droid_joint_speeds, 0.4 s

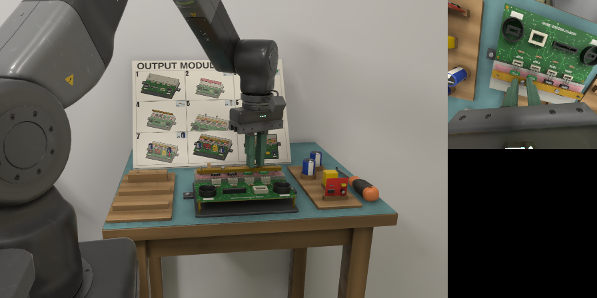R joints 38 51 80 0 50 125, 447 -385 70, 0 0 -100, -29 96 0, 14. Torso joints 455. Base. Camera -345 -162 360, 94 -18 -30, -19 -98 0

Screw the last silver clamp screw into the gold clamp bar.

[-0.01, 0.00, 0.00, -0.02, 0.00, -2.06, 0.87, 0.000, 0.000, 0.000, 0.000]
